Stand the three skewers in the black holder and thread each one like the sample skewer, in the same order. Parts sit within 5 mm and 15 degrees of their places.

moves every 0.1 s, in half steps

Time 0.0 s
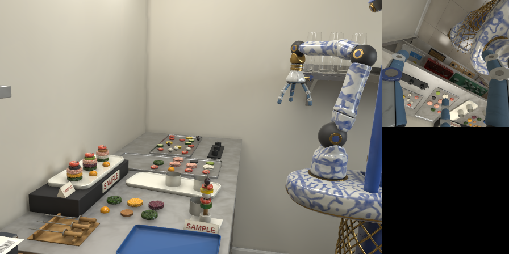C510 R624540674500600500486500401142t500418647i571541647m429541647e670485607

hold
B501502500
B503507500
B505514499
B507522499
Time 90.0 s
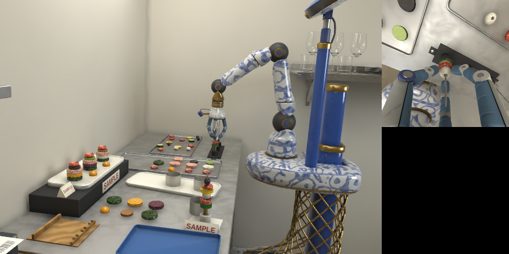C510 R533588686500600500522500598029t500477646i519511646m480511646e602483675

R493406505
R477422514500492498500t500495500i505503500m495503500
R449470534500478498500t500491500i508505500m492505500
R426514548500470500500
R420540553500468500500
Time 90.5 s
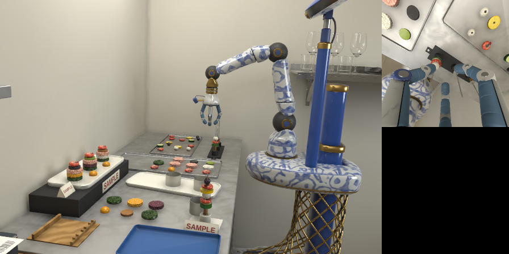C510 R523575692500600500507500600044t500470646i526515646m474515646e598484676

R421548553500468500500
R422552551500468500500
R422554551500468502500
R422554551500468502500
R422554551502468502500
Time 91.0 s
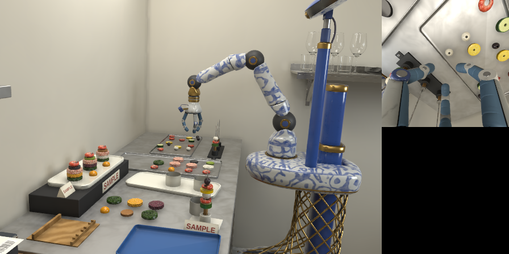C510 R501589707501600499477501597047t500468646i527516646m472516646e572494683

R422554551502468502500
R428548548500472502500
R440540540500476502500
R461528528501484504500
R482514511501492504500
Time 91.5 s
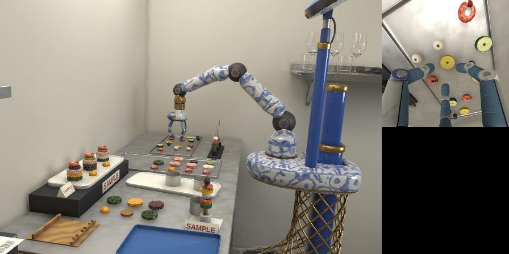C510 R484600718501600499455501589047t500468646i527516646m472516646e556509692

hold
hold
R500500500500500500500
hold
hold
R500528500
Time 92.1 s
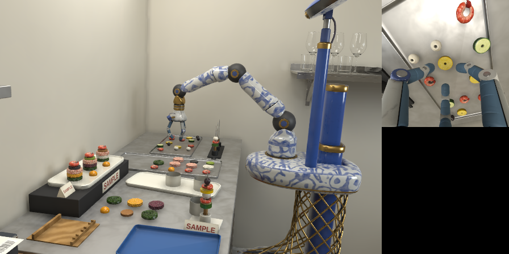C510 R484601718500600499453501588047t500468646i527516646m472516646e555509692

R500554500
R500560500
R502548500
R502526500
R500508500
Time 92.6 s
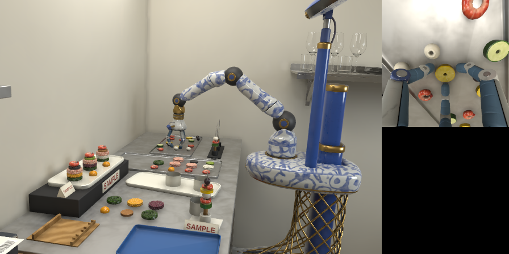C510 R484613718500600499454501589047t500468646i527516646m472516646e552514693

hold
Rt500502500i498499500m502499500
Rt500504500i496498500m504498500
Rt500504500
Rt500504500i496498500m504498500
Rt500504500i496498500m504498500
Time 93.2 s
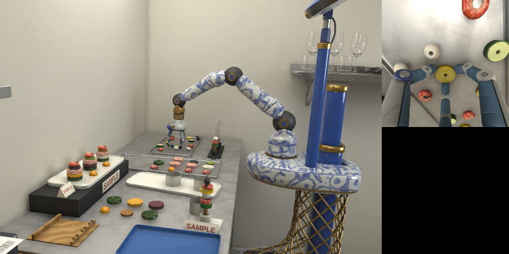C510 R484614718500600499454501589039t500473646i524514646m476514646e552514693

Rt500504500i497498500m503498500
Rt500504500i496498500m504498500
Rt500502499i497498499m503498499
Rt500505498i493496497m507496497
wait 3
R502468498i495497498
R509436495500502500500m505496498
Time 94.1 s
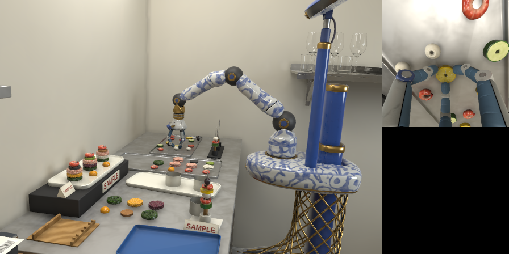C510 R484611718500600499454501589033t500476646i521512646m479513646e553513692

R527422483500508500500
R546424470500512500500
R560432462500514500500
R567440457500518498500
R569442455498518498500
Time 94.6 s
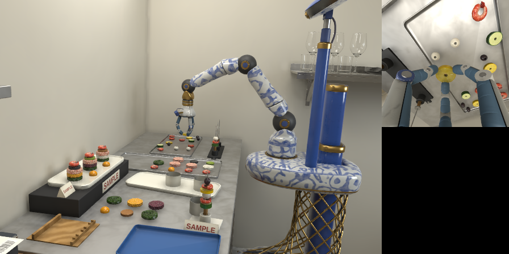C510 R497592710499600500464500593033t500476646i521512646m478512646e568497685

R569442453498518498500
R571442456500518498500
R569442455500518498500
R569442453498518498500
R571442456498518498500
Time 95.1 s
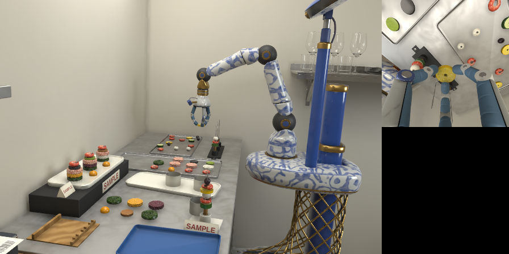C510 R514577698499600500479500598033t500476646i521512646m478512646e591485678

R569442455500518498500
R567446455500516498500
R557454463498514498500
R543464473498512498500
R521480485i494499498m506497498
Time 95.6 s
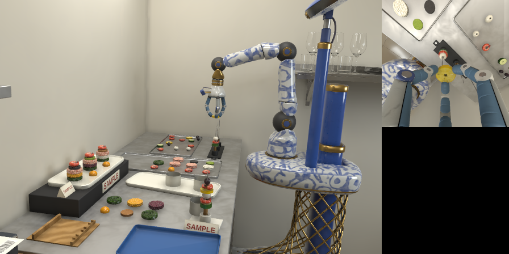C510 R532562687500600500495500600033t500476646i521512646m478512646e611482675

R507494495
hold
hold
R500526500
R498552498
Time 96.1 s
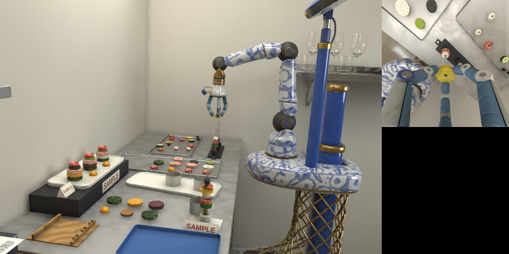C510 R533564686500600499495501600033t500476646i521513646m478513646e612482675

R498554498
R500546500
R500544500
R500550500
R500560500
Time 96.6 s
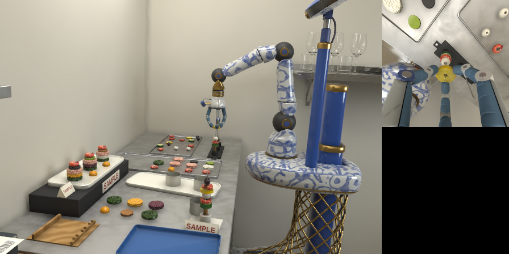C510 R533578686501600499495501600033t500476646i521513646m478513646e606482675

R500564500t500503499i496498499m505498498
R500544500t500501500i499499500m502499500
R500516500t500499500i501500500m499500500
Rt500499500i501501500m499500500
R500500500t500498500i501501500m498501500
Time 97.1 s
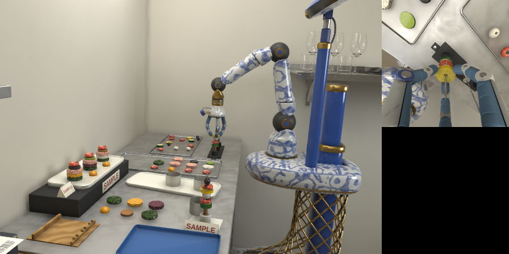C510 R533588686500600499495501600035t500475646i522513646m477513647e602483675

Rt500497500i502502500m498501500
Rm498501500
Rt500497500i502501500
R500484500
R500452500i502500500
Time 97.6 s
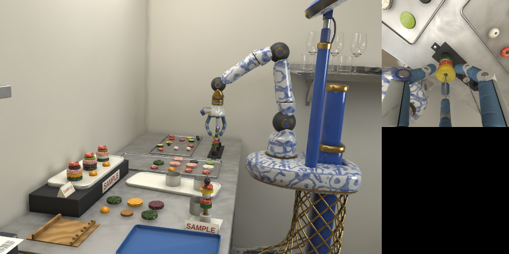C510 R533587686500600499495501600041t500471646i524514646m475515647e603483675

R493430503
R475424506500504500500
R450446509500506500500
R424492515500508500500
R409528518500510500500
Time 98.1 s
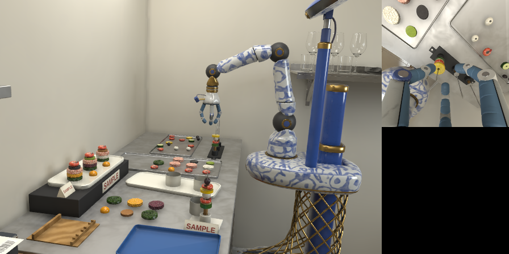C510 R522573688500600499499501600043t500471646i526514646m475515647e599483676

R405542518500510500500
R407542518500510500500
R409542518500510502500
R407544518500508502500
R407544518502508502500
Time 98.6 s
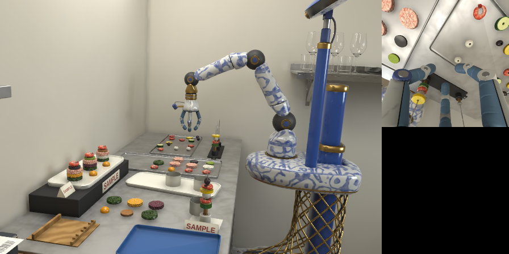C510 R497584693501600499508501600043t500471646i526514646m475515647e572494678

R407544520502510502500
R407544520500510502500
R407544518500510502500
R407544518502510502500
R416540518502510502500
